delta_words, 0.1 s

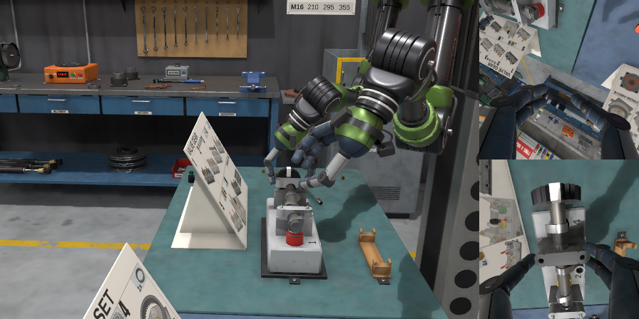R 134 428 1124, 0 100 0, 100 0 -4, 69, tips 0 -42 145, 12 44 147, -12 45 147. L 112 259 723, -60 72 35, -3 42 -91, 36, tips 0 27 145, 12 -26 146, -12 -26 146. Base. Camera 585, 0 32 95, 100 -1 0

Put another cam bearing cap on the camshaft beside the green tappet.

R down 7 close 15t500518498i500485499m500485499 L right 0 open 1t500500500i500500500m500500500 B500500500
